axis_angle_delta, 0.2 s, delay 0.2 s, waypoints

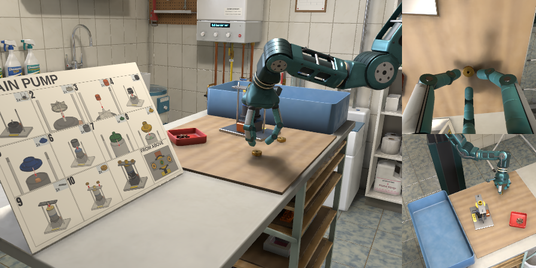R 396 332 59, 0 0 -100, -91 42 0, 38, tips 0 -27 153, 23 13 152, -24 14 153. Base. Camera -196 1160 371, 67 -68 -29, -71 -70 2

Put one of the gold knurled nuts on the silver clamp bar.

position: 0.1 -0.1 -3.4; gripper: 3.7; thumb: 0.0 0.0 0.0; index: 0.1 0.1 0.1; middle: -0.1 0.0 0.0
base: 0.0 0.0 0.0
